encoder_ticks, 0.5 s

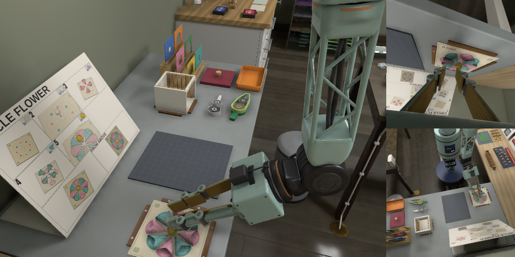R joints -8 51 137 -3 -65 0, 815 128 47, 82 16 -54, -19 98 0, 35. Torso joints 152. Camera 656 559 666, 22 -75 -62, -96 -28 1
1954,2630,3606,2018,1307,2044,35,152

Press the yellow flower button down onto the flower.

1953,2631,3606,2021,1306,2044,35,152
